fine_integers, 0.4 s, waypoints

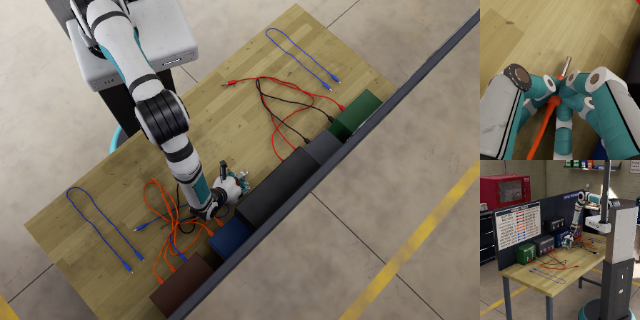R 477 237 27, -31 64 -71, 95 22 -22, 7, tips 0 -10 142, 7 -3 140, 6 8 141, -4 14 143, -12 -9 144. Base. Camera 783 58 1351, -27 15 -95, 37 93 4
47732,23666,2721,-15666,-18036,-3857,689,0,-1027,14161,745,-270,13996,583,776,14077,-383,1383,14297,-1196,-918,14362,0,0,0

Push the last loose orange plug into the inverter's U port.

47956,22892,5642,-16414,-17393,-4053,0,0,208,13309,-851,256,12727,-528,-714,12776,594,-811,12684,1045,463,12514,14,6,1
